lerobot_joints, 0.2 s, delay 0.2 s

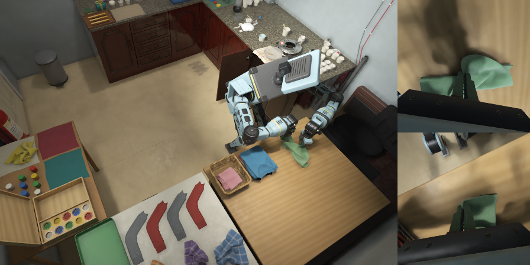R joints 127 26 -91 118 91 -86 100, 419 -52 811, 0 5 -100, 14 99 5, 4. L joints 128 17 -93 92 89 -85 -44, 537 25 814, 8 -3 -100, 87 -48 8, 4. Torso joints 278. Base. Camera 1038 -1097 2361, -49 27 -83, 45 89 3
{"right_j1.pos": 126.9, "right_j2.pos": 25.7, "right_j3.pos": -91.0, "right_j4.pos": 117.6, "right_j5.pos": 91.1, "right_j6.pos": -86.4, "right_j7.pos": 99.7, "right_grip.pos": 4, "left_j1.pos": 128.4, "left_j2.pos": 17.0, "left_j3.pos": -92.9, "left_j4.pos": 92.0, "left_j5.pos": 89.3, "left_j6.pos": -85.0, "left_j7.pos": -43.9, "left_grip.pos": 4, "t1.pos": 277.9, "forward.pos": 0.0, "left.pos": 0.0, "turn_left.pos": 0.0}

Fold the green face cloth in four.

{"right_j1.pos": 130.3, "right_j2.pos": 26.5, "right_j3.pos": -87.2, "right_j4.pos": 114.9, "right_j5.pos": 97.2, "right_j6.pos": -91.0, "right_j7.pos": 83.9, "right_grip.pos": 0, "left_j1.pos": 132.7, "left_j2.pos": 19.0, "left_j3.pos": -91.1, "left_j4.pos": 93.4, "left_j5.pos": 94.9, "left_j6.pos": -89.4, "left_j7.pos": -41.6, "left_grip.pos": 0, "t1.pos": 279.7, "forward.pos": -0.1, "left.pos": -0.2, "turn_left.pos": 0.0}
